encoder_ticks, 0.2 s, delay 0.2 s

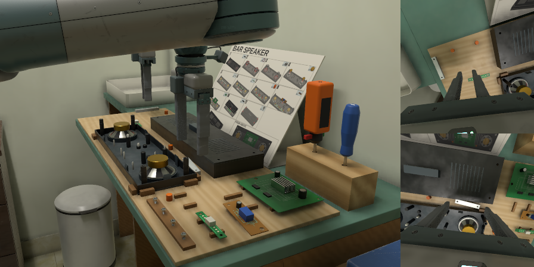R joints 100 39 -102 113 -85 82 81, 553 -175 874, 0 0 -100, -15 -99 0, 106. L joints 93 42 -91 89 93 -91 30, 666 277 889, -1 -1 -100, -29 -96 1, 30. Torso joints 610. Base. Camera 97 -878 1167, 54 78 -31, 82 -57 -1
3185,2492,890,3332,1081,2981,2971,106,3110,2527,1009,3062,3103,1015,2391,30,610,0,0,2048

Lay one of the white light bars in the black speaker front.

3190,2492,893,3331,1087,2986,2970,106,3115,2552,988,2903,3103,1022,2294,30,604,0,0,2048
